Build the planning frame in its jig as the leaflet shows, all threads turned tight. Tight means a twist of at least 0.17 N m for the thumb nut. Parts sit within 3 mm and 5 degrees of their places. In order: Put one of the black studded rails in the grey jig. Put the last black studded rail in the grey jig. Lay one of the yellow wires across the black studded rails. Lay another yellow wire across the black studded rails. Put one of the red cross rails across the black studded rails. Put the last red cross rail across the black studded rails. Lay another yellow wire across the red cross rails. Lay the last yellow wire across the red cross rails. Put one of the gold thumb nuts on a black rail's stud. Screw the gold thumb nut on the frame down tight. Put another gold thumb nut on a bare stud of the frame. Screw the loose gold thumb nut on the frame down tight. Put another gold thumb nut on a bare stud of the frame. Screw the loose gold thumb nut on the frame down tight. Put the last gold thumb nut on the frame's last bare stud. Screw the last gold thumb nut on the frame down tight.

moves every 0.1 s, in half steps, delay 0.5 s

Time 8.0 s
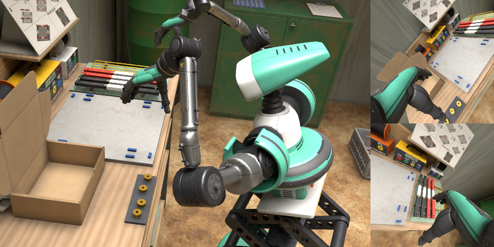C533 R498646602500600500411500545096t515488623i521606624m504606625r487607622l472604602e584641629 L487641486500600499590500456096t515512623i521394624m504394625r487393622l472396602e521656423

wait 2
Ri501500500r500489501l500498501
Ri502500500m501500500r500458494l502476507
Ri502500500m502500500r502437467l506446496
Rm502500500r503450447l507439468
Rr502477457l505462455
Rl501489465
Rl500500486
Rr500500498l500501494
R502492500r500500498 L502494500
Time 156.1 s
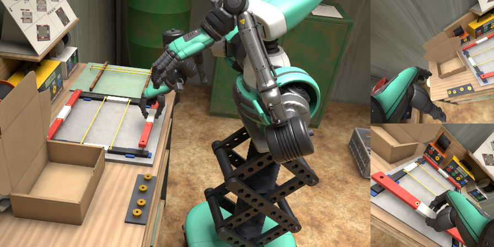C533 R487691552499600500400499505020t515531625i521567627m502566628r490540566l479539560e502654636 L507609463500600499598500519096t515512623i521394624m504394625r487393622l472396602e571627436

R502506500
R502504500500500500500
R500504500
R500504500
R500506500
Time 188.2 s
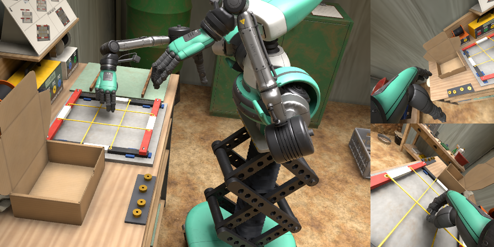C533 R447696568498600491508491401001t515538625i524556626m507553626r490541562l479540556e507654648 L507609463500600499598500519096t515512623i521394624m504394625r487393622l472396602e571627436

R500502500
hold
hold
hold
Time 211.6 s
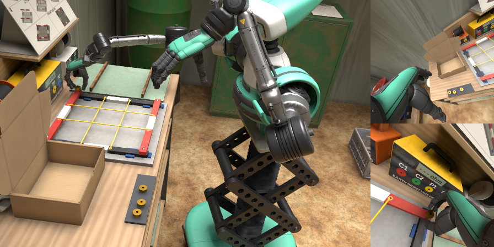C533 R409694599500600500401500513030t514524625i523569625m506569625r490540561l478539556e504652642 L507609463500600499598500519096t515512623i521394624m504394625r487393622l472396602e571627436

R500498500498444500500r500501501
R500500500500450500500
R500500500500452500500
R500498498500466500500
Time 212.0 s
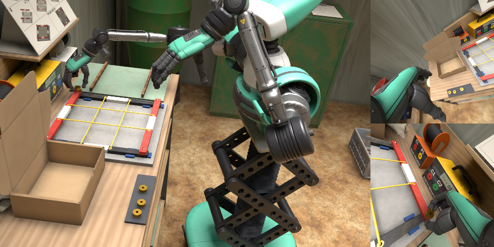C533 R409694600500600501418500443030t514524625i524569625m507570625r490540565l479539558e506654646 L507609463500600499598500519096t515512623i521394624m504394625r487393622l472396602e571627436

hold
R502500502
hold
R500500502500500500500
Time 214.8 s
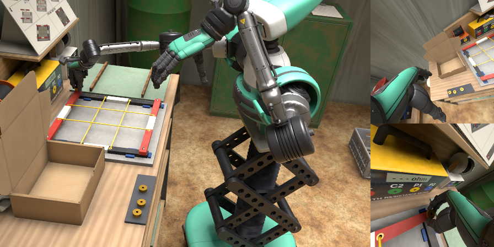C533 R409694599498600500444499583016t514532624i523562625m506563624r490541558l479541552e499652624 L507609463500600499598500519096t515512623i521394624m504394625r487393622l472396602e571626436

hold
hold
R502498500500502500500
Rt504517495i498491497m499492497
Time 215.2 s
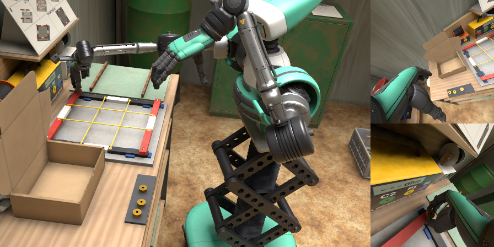C533 R409694599499600500459500591016t514532624i524562625m506564624r490542557l478541551e498649612 L507609463500600499598500519096t515512623i521394624m504394625r487393622l472396602e571627436

hold
hold
R502496500500498500500t502511497i499494498m500495498
R502496500500496500500t500502499i500498499m500499499
R502498500500494500500t500499500i500501500m500501500
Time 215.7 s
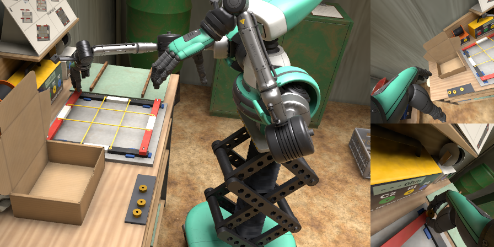C533 R409694599499600500460500591016t515532624i524563625m507564624r490542556l478541551e498649612 L507609463500600499598500519096t515512623i521394624m504394625r487393622l472396602e571627436

R502500500500490500500t500498500i500501500m500501500
R502500500500478500500t500498500i500502500m500502500
R500498500500464500500t500498500i500502500m500503500
R500498502500434500500t500496500i500503500m501504500
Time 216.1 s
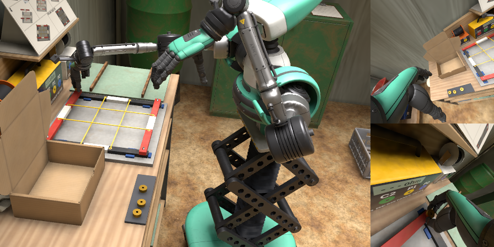C533 R409694598499600500459500591016t515532624i524563625m506563625r490542556l478541551e498649612 L507609463500600499598500519096t515512623i521394624m504394625r487393622l472396602e571627436

R500500502500408500500r500500501e522514611
R502500504500396500500t500497500i499502500m500501500r500498503l500499504
R502500502500392498500t500498500r500498506l500499503
R502500502500392498500t500498500r500499504l501498506
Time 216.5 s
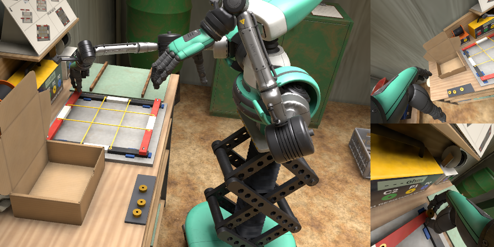C533 R409694598499600500451500587020t515530624i525566625m506565625r490542556l478541551e498650618 L507609463500600499598500519096t515512623i521394624m504394625r487393622l472396602e571627436

R500500500498392500500l501499504
R498498502498398500500m500501500r500500502l501499504e512500521
R498498502498404500500r500500502l500500502
R498498502498410502500r500500502
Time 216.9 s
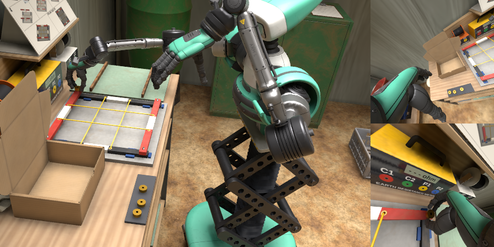C533 R409694599499600500410499543027t515526624i524568625m506569625r490542557l478541552e502653638 L507609463500600499598500519096t515512623i521394624m504394625r487393622l472396602e571627436

R498500500498416500500r500500502l500500501
R498500500500424500500r500500502
R500498498500452500500r500500502
hold
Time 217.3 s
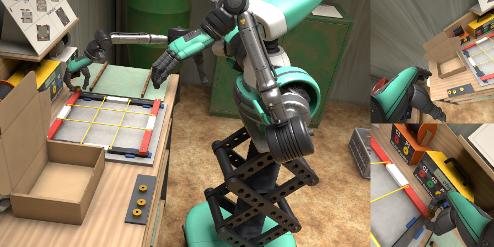C533 R409694599500600501406500466029t515525624i524569625m506569625r490541562l479539558e506655647 L507609463500600499598500519096t515512623i521394624m504394625r487393622l472396602e571627436

R502498502500498502500
hold
R500500502
hold
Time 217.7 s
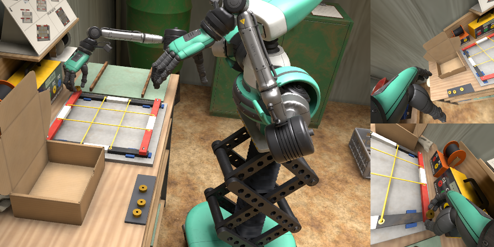C533 R409694599499600500444500417030t515524624i524569625m506570625r490540565l478539559e502653637 L507609463500600499598500519096t515512623i521394624m504394625r487393622l472396602e571627436

hold
hold
R498500500
hold
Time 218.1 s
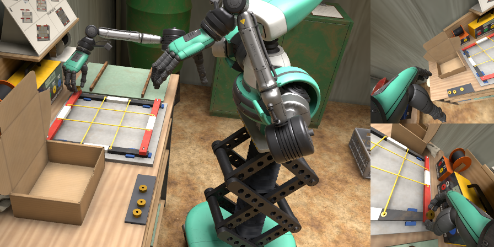C533 R409694599499600500450499413030t515524624i524569625m506570625r490540566l479539560e501652635 L507609463500600499598500519096t515512623i521394624m504394625r487393622l472396602e571627436

hold
hold
R502498500500502500500t500504500i500495500m500496500
R500498500500504500500
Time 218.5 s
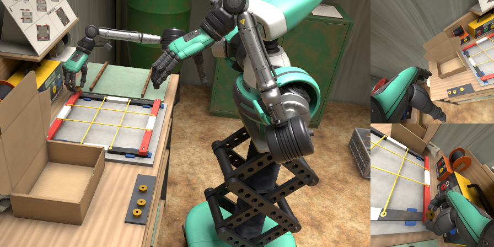C533 R409694599499600500450499413030t515524624i524569625m506570625r490540566l479539560e501652635 L507609463500600499598500519096t515512623i521394624m504394625r487393622l472396602e571627436

R500500502500510500500i500495500m501496500
R500500500500522500500t500503500i500497500m501496500
R500500502500550500500t500503500m500496500
R502500502500578500500t500504499i500497499m500499500e527508564
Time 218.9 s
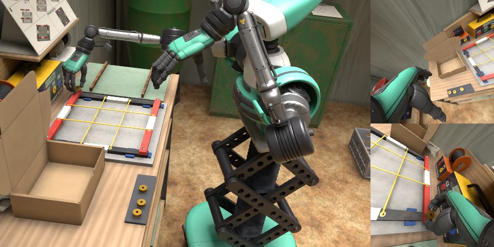C533 R409694599499600500450499413030t515525624i524569625m506570625r490540566l479539560e501652634 L507609463500600499598500519096t515512623i521394624m504394625r487393622l472396602e571627436

R504500500498590500500t502520493i498489496m499493496r500500498l500500498e522508549
R502500498498594500500t504532486i497482493m499486493r500500497l501500497
R500500496498596500500t504529488i497484494m499485493
R500498498500598500500m499484493r500500497l501501497
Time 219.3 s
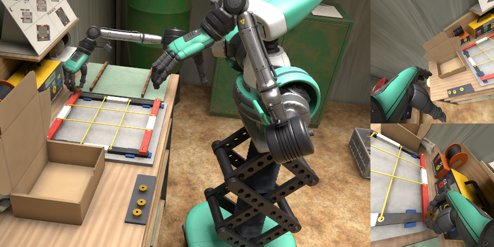C533 R409694599499600500439499421021t515528624i524563626m507564625r490540566l479539560e502653637 L507609463500600499598500519096t515512623i521394624m504394625r487393622l472396602e571627436

R500498498500600500500t505527489m500485494r500500497
R500498498500600500500t504525490i498486495m500486494l500500498
R500498500500600500500t504523492i498488496m500488495r500500497l500500498
R500498498500598500500t504520493i498489497m499489496l500500498
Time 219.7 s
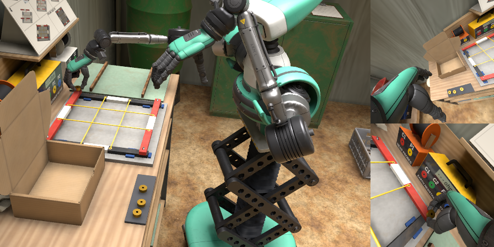C533 R409694599499600500403499476015t514532623i524561625m506564624r490540564l479539557e506655647 L507609463500600499598500519096t515512623i521394624m504394625r487393622l472396602e571627436

R502498498500584500500t503518494i498490497m500490496r500501497l500501498
R502498498500564498500t503516495i499491497m500491497l500501498e486472415
R502498500500552498500t502514496i499492497m500492497
R502498500500548498500t502512496m500493497r500501499l500501499
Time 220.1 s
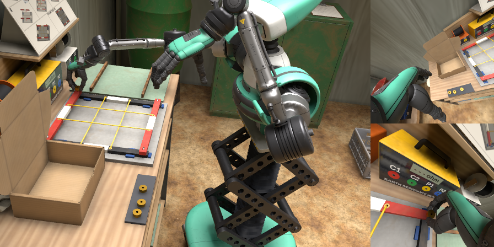C533 R409694599499600500412499547015t514532623i524561625m506563624r490540560l479540555e503655639 L507609463500600499598500519096t515512623i521394624m504394625r487393622l472396602e571627436

R504498498500534500500t502512497i499494498l500501499
R504498498502514500500t503514496i499493498m500493497
Rr499501499
Rt502511497i499494498m500494498
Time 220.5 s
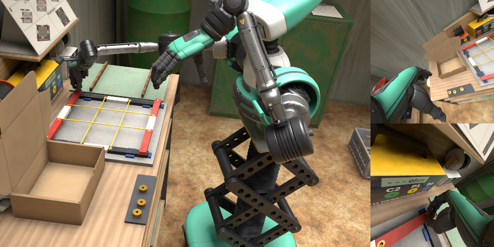C533 R408694599499600499451500587016t515531624i524561625m506563625r490541557l478541552e498651620 L507609463500600499598500519096t515512623i521394624m504394625r487393622l472396602e571627436

hold
hold
R502498500500498500500t501507498i499496499m500496498
R502498500500496500500t500502500i500499500m500499500
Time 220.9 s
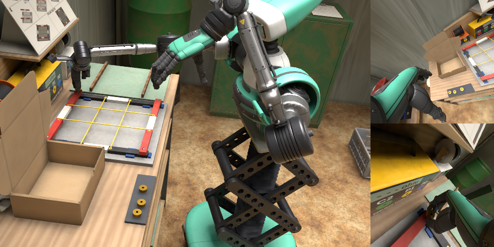C533 R409694598499600500469500595016t515531624i524561625m506563625r490542557l478542551e498647605 L507609463500600499598500519096t515512623i521394624m504394625r487393622l472396602e571627436

R500498500500494500500t500499500i500501500m500501500
R500498500500490500500t500499500i500501500m500501500
R502498500500480500500t500498500i500502500m500502500
R500500500500464500500t500498500i500502500m500502500
R500500502498438500500t500496500i500504500m500504500e507514602
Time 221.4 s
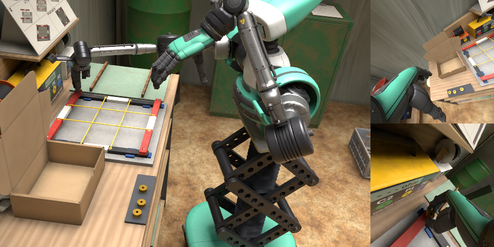C533 R409694598499600500468499595017t515531624i524561625m506564625r490542556l478542551e498647606 L507609463500600499598500519096t515512623i521394624m504394625r487393622l472396602e571627436

R502500502500416498500t500497500i500505500m500503500r500499502l500499501
R504500502500400498500r501497503l500500503
R502502502498390498500t500499500r500498506l500499504
R500498502498388500500r500499504l501497504e532504588
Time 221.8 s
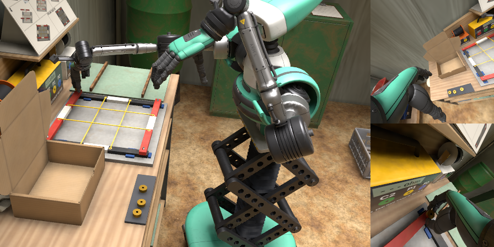C533 R409694598499600500460499591021t515529624i524564626m506566625r490542556l478542551e498649612 L507609463500600499598500519096t515512623i521394624m504394625r487393622l472396602e571627436

R500498500498390500500r500500503l501498505
R500498500498396500500r500500502
R498498502498402500500r500500502
R496496502498406502500r500500502l500500502
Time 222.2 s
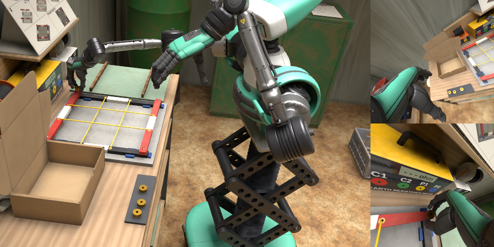C533 R409694598500600501416499554028t515525624i524568626m506569625r490541558l478541552e501653634 L507609463500600499598500519096t515512623i521394624m504394625r487393622l472396602e571627436

R496498500498412502500r500500502
R498500500498420500500r500500502
R500500500500434500500
R500498500500462500500
